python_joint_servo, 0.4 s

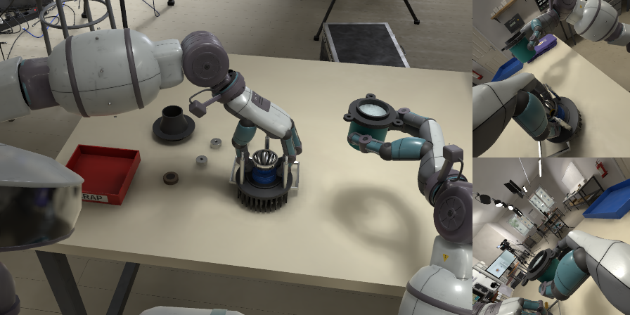R joints 42 28 33 124 -116 65 -118, 684 -424 184, 56 80 -21, 82 -58 0, 58, tips 26 18 153, 29 96 154, 6 96 154. L joints 123 14 -86 88 99 -58 -19, 700 -238 73, 0 0 -100, 1 100 0, 44, tips 22 -25 153, 30 -92 155, 6 -86 154. Torso joints 291. Base. Camera -39 -234 746, 75 5 -66, 7 -100 0
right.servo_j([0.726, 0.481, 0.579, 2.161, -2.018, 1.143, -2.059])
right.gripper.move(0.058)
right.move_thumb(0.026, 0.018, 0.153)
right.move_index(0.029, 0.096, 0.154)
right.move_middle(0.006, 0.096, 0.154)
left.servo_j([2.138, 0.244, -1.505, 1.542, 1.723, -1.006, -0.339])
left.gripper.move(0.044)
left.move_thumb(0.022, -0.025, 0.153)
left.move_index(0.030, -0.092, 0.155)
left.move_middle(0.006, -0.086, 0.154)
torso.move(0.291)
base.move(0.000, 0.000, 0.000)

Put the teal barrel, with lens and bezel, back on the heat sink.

right.servo_j([0.724, 0.480, 0.579, 2.161, -2.018, 1.142, -2.060])
right.gripper.move(0.043)
right.move_thumb(0.028, 0.060, 0.142)
right.move_index(0.029, 0.070, 0.149)
right.move_middle(0.007, 0.081, 0.150)
left.servo_j([2.190, 0.242, -1.475, 1.539, 1.766, -1.049, -0.328])
left.gripper.move(0.059)
left.move_thumb(0.022, -0.018, 0.153)
left.move_index(0.030, -0.097, 0.155)
left.move_middle(0.006, -0.096, 0.155)
torso.move(0.292)
